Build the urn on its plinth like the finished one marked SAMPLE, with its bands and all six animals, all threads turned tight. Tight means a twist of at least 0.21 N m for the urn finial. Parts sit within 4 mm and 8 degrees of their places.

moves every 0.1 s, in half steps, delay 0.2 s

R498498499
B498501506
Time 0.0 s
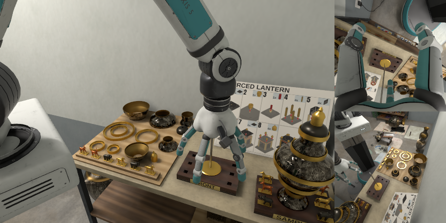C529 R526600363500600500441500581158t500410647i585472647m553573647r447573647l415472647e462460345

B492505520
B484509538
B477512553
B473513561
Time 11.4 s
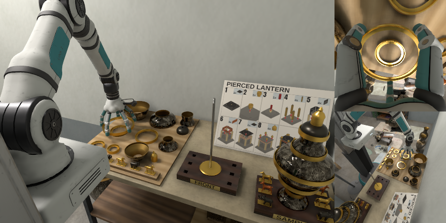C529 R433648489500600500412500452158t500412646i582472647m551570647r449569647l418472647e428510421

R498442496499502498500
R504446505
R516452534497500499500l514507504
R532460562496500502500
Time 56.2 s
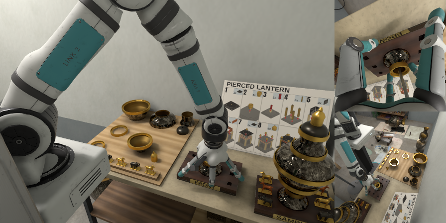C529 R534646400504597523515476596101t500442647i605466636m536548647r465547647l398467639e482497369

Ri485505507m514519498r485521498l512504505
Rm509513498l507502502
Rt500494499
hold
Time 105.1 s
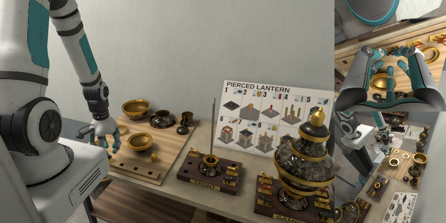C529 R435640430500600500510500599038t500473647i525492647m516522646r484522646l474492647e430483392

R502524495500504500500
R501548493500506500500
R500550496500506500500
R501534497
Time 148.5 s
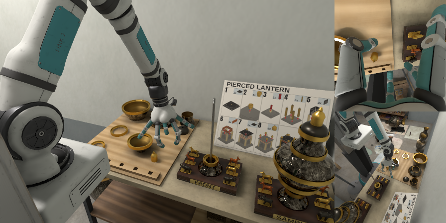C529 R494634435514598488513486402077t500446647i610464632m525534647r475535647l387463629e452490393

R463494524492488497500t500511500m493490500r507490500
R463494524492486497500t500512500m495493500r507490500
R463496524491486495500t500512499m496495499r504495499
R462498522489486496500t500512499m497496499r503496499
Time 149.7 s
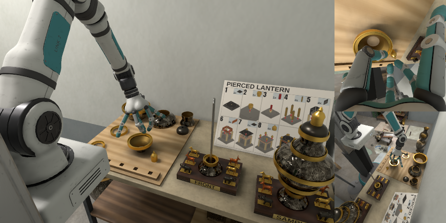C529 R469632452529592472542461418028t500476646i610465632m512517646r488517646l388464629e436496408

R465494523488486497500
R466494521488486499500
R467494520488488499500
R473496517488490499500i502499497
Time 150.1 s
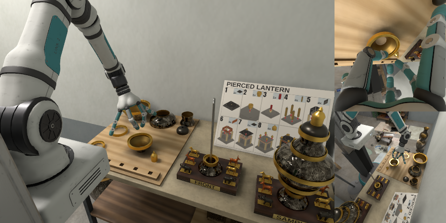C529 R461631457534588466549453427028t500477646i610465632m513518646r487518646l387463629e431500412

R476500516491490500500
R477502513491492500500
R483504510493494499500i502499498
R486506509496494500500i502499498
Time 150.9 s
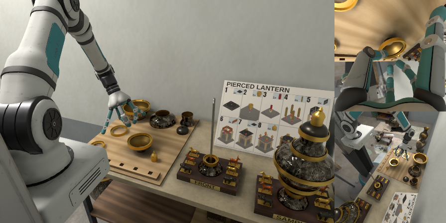C529 R453632463539583459556444439030t500477646i608465633m513519646r487518647l387464629e426507419

R501514497i503499498
R501512497
R501508497i504499496
R501504497i503499497
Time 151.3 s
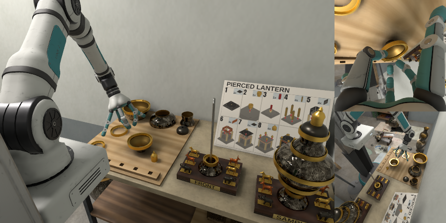C529 R452636464539583459556444439030t500477646i609464633m513519646r487518647l387464629e426509420

hold
hold
hold
hold
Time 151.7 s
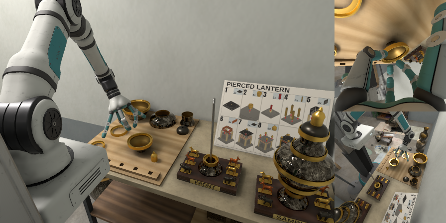C529 R452637464539583459556444439030t500477646i612464629m513519646r487518647l387464629e426509420

hold
R503498496
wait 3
R505518496501498502500
R510538493
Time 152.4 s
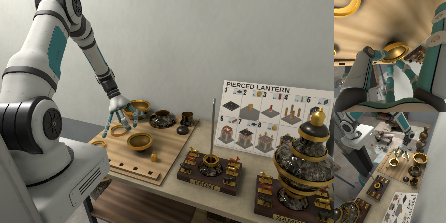C529 R453637463539583459556444439030t500477646i612464629m513519646r487518647l387464629e426509420

R513550490
R512548488
R510536489500500500500
R506522490
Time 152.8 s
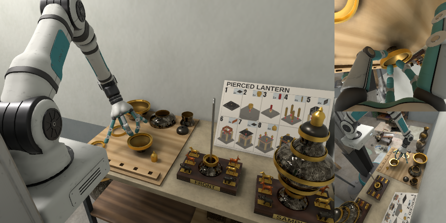C529 R455646462538583460557444440030t500477646i612464629m513519646r487518647l387464629e427514424

R504510494
hold
hold
R501498497t500501500m500499500r501499500
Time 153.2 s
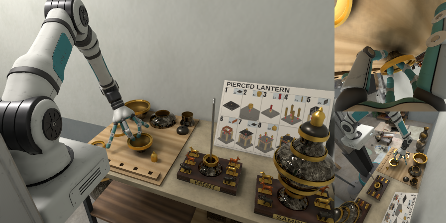C529 R456650461539583459557444440030t500477646i612464629m513519646r487518647l387464629e428516425

Rt500504500m498497500r503496500
hold
Rt500504500m497497500r503496500
Rt500504500m497497500r503496500
Rt500504500m497496500r503496500
Rt500504500r503496500
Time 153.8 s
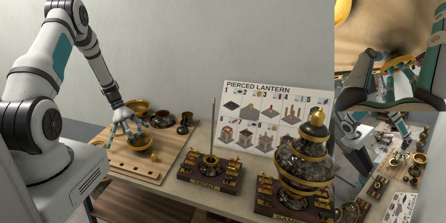C529 R456650461539583459557444440022t500481646i612464629m511516646r489515647l387464629e428516425

Rt500504500m497496500r504495499
Rt500504500m497496500r504495499
Rt500504500m497495500r501499499
Rt500505500m497495499
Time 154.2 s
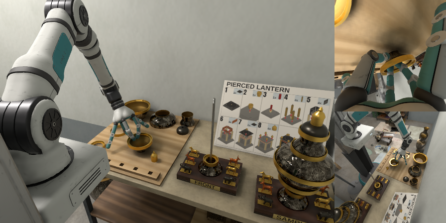C529 R456650461539583459557444440012t500486646i612464629m509513647r493511647l387464629e428516425

Rt500505500m496495499
Rt500500499m499498499r500499500
Rt500511493i498501502m493490493r507490494l502500502
Rt500522483i494502505m487482484r513482486l505501504
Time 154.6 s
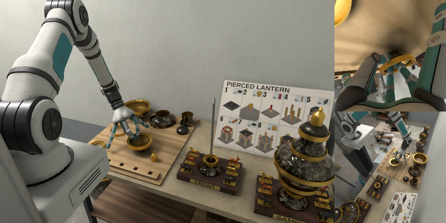C529 R456650461539583459557444440007t500490647i612464629m507510648r492510647l387464629e428516425

Rt500529476m483477478r517478479l507502506
Rt500526479i494502505r516480481l506502505
R499490498i494502505l506502505
R499480498496500497500i494502505m485479481l506502505
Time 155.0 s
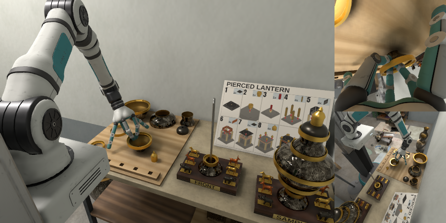C529 R456650461539583459557444440000t500493644i607465634m505507645r494506645l392465633e428516425

R500472500489500492500i494502504l506502505
R500468500484500485500t500524480i494502504l506502504
R500464500487500486500i493502504l503501502
R500464500491500491500i493502504
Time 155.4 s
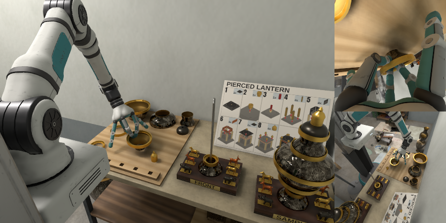C529 R456646461542579455555439443000t500494644i601467639m505506645r494506645l398467639e426517425

R501474497i493502504l503501502
Ri494502503
hold
Ri497501501
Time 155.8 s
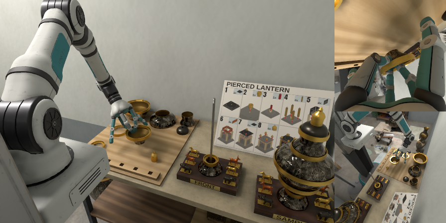C529 R456640461546574451551433446000t500494644i593470643m505506645r495506645l402468641e425516425

R501494497
R506474495
R516452488
R539430475
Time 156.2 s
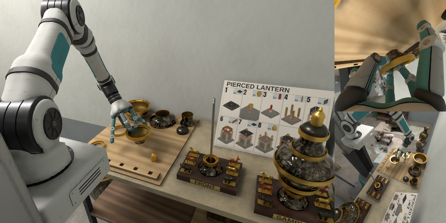C529 R456638461546574451551433446000t500494644i589471645m505507645r495506645l404469642e425515424

R562418462500498500500
R575412453
R580410449499498498500
R582408448499496498500
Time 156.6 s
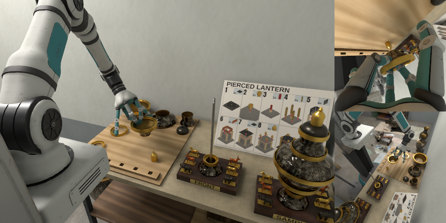C529 R467623454546575452552434446000t500494644i589471645m505506645r495507645l404469642e431501414

R581406451
R579406451499496498500
R577404452498496496500
R576402451498496496500
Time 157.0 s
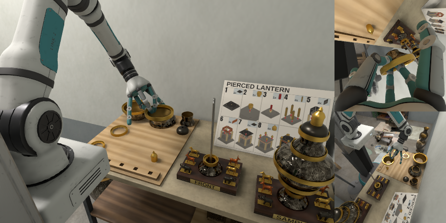C529 R484603444547575454554434447000t500494644i589471645m505507645r495507645l404469642e436488398

R573402450498496496500
R576404451499496498500
R578406450499494498500
R582410450499494498500
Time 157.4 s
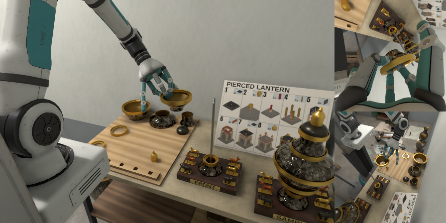C529 R501583434550575456554433449000t500494644i589471645m505507645r495507645l404469642e437480383

R582416448499494498500
R577428452500494500500
R569446458
R551474471499498498500
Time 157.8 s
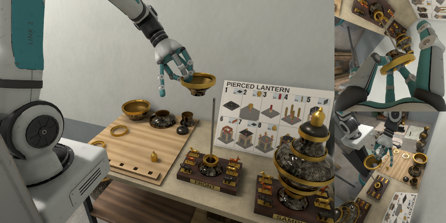C529 R518566423551575458557434451000t500494644i589471645m505507645r495507645l404469642e437476371

R531502481499498498500
R513534490
R505560496
R500582500
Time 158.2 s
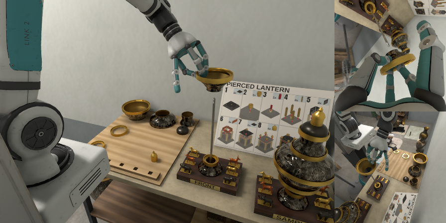C529 R526566419552575459558434452000t500494644i589471645m505507645r495507645l404469643e439476370

R499596498
R498604496
R498604496
R499602498
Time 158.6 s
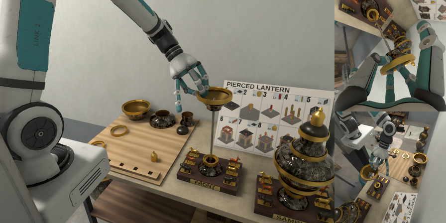C529 R526586419552575459558434452000t500494644i589471645m505507645r495507645l404469643e445480378

R499602498
R499604498
R499602498
R499598498
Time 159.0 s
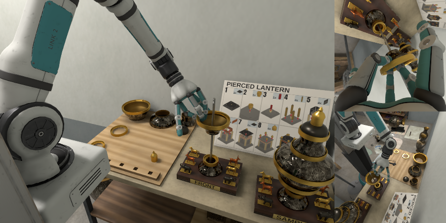C529 R526609419552575459558434452000t500494644i589471645m505507645r495507645l404469643e453487389

R499590498
R498572496
R499548498
R499522498
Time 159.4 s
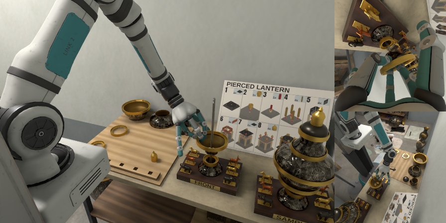C529 R526629419552575459558434452000t500494644i589471645m505507645r495507645l404469643e460497399

hold
hold
hold
hold
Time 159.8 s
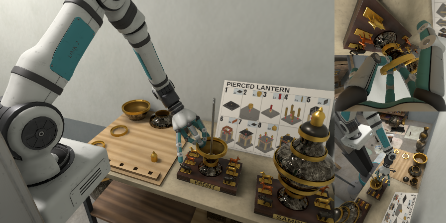C529 R526632419552575459558434452000t500494644i589471645m505507645r495507645l404469643e461499400

hold
R497502499501498497500
R495508498
R496512497501500497500
R499510498
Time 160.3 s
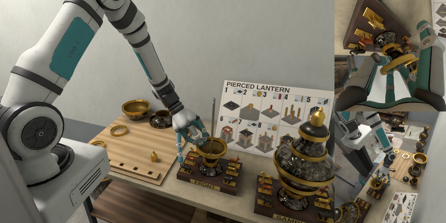C529 R526633419553575460558434452000t500494644i589471645m505507645r495507645l404469643e461500400

R500508500499500498500
R500504500
hold
R499498498
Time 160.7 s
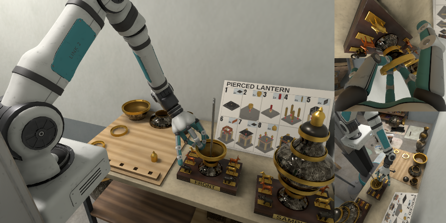C529 R526635419553575460557433452000t500494644i589471645m505507645r495507645l404469643e462501402

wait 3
R499498498500500500500t500519486m488484486r512485487
Rt500507496m496494496r504494496
Rt500499500m501500500r500501500
hold
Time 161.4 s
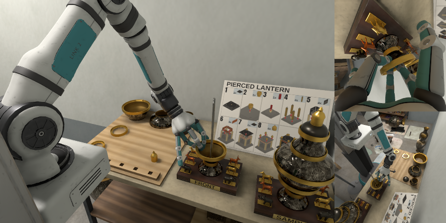C529 R526636419553575460557434452000t500493644i589471645m506507645r495507645l404469643e462501402

Rt500499499m500500499r500500499
Rm500500499r500500499
Rt500498499m501501499r499501499
Rt500492501i508497496m504505500r496505500l494498496
Rt500485502i513496492m506509500r494509501l491497494
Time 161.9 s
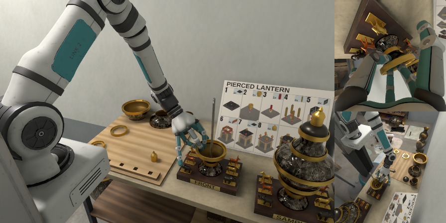C529 R526636419553575460557433452006t500491644i589471645m507509646r493509645l404469643e462501402

Ri513496492m506509501r494509502l488496491
Rt500492502i513496491m504507501l490497491
Rr497504501l492497493
Ri507498495l494498495
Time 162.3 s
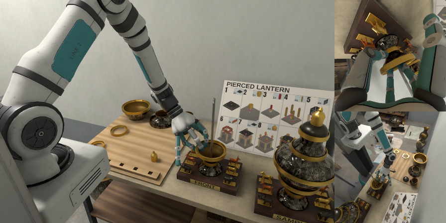C529 R526636419553575460557433452029t500477646i603467637m513518646r487518646l394465635e462501402

Ri506498496m501501500
Ri505498496l498500498
hold
hold
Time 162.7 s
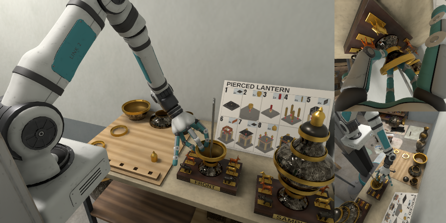C529 R526636419553575460557433452032t500476647i611464631m514519646r486520647l388464630e462501402

R495480503l498499498
R485460511
R473444522
R463438529l497499497
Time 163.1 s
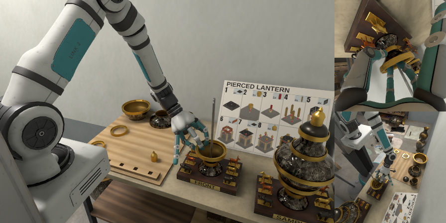C529 R524632420553575460557433452033t500476647i613463629m514520646r486520647l390464631e460499401

R452442538
R443456547t500501500m499499500r501499500
R436472557500494504500t500503499m499498499r502498499l499500499
R433486563500484509500t500501500m499499500r501499500
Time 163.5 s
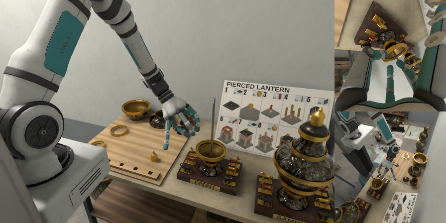C529 R514620429553575460557433452032t500476647i613463629m514520646r486520647l389464631e451493399

R427498575502470514500l498499498
R419508585502458519500l497499497
R415512591503448521500
R415510591502444519500l499500499
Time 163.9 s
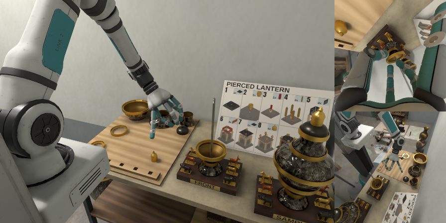C529 R499620445553580471572440465030t500477647i613463629m514519646r487519647l388464630e443492401

R415508591503444516500l499500498
R414508590504442514500
R414510590506440508500l497499497
R415512591507440506500l498499498
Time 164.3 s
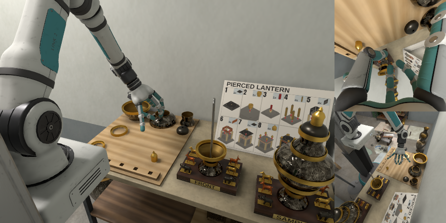C529 R480622466551586494586449497030t500477647i613463629m514519646r487519647l390464632e434492403

R415514591505442502500
R417514590505446497500l497499497
R415510591506450495500
R415504591508454494500
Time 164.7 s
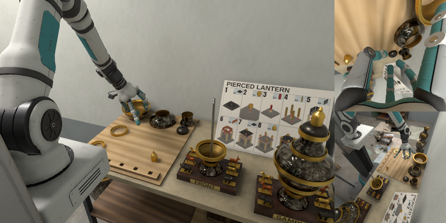C529 R461625487548586518580449531030t500477647i613463629m514519646r487519647l390464631e427495408

R416500589507460492500
R422500583506466493500
R439508567504474494500
R458518547505482496500
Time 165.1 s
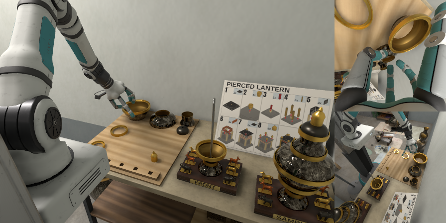C529 R443626507544583535565443551030t500477647i613463629m514519646r487519647l389464631e419501414

R477528522
R494530505
R501520497
R503506496500498500500
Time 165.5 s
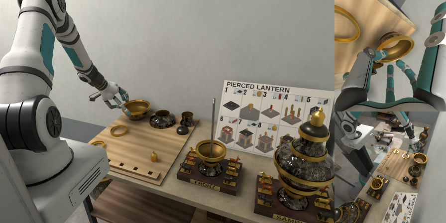C529 R437632514543581540559441555030t500477647i613463629m514519646r487519647l389464631e417507418

R501498497
hold
R501502497
R502520499
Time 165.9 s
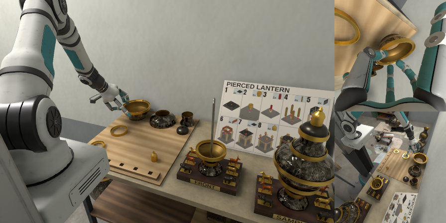C529 R437633514543581540559441556030t500477647i613463629m514519646r487519647l389464631e417507419

R503540501
R505552502
R506552504
R505542502
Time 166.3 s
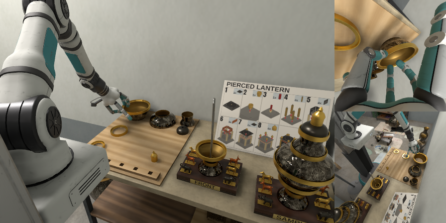C529 R437640514543581540559441556030t500477647i613463629m514519646r487519647l389464631e416512422

R504526500
R503512496
hold
R501498497
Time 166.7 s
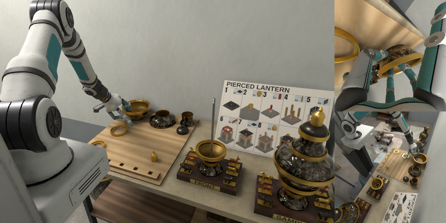C529 R438647515543581540559441556030t500477647i613463629m514519646r487519647l389464631e417517425

Rt500502500m499499500r501498500l498499498
Rt500505500m497496500r503496500
Rt500505500r503496500
Rt500505500m497496500r503496500l499500499
Rt500505500m497496500r503495500
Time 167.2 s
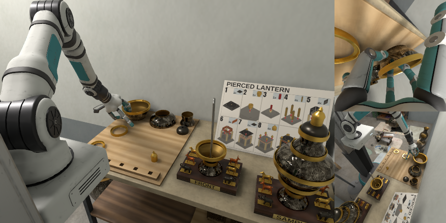C529 R438647515543581540559441556023t500481647i613463629m512516647r488516647l388463630e417517425

Rt500505500m497496500r503495500
Rt500505500m497496500r503495500
Rt500505500m500500499r501499500
Rt500505500m501501500r500500499
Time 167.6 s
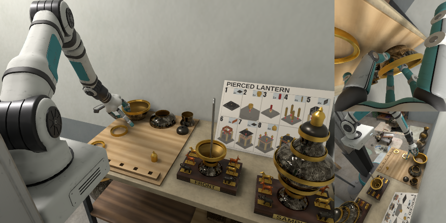C529 R438647515543581540559441556013t500487647i613463629m509513647r491512647l389464631e417517425

Rt500505500
Rt500505499m501501500
Rt500503498m498497499r502497499
Rt500512491i498501502m493490493r508489493l501500500
R501496497502502499500t500522483i495502504m487482487r513481486l503501503
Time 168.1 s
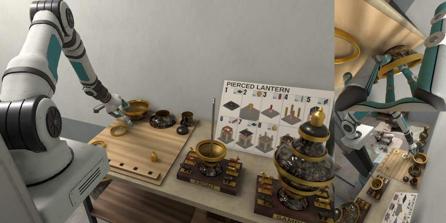C529 R438647515543581540559441556010t500492647i613463629m510513647r492512647l389464631e417517425

Rt500528476i494502505m485479482r516477480l505502505
R501488497502500499500t500527478i494502505l506502504
R501478497504500498500i494502505m487481484l506502504
R501468497507500492500t500525479i494502505r513479482l504501503
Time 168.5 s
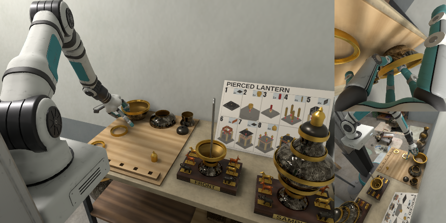C529 R438647515543581540559441555002t500495644i608465634m506509644r495509645l394466635e417517425

R498462496512500488500i494502504
R496460497512500488500t500525480i494502504m487480483r514479481l499499499
R498460496i494502504
R501472497i493502504
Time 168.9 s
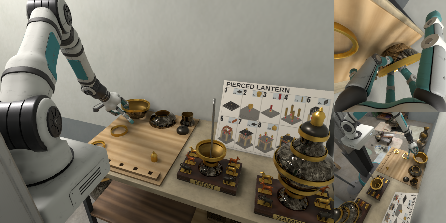C529 R438642515547576544556435552002t500495644i601467639m506510644r495509645l401468641e415513423

R503488496503500496500l498500499
R501496497
Ri497501502
R499494498504500498500i497501501
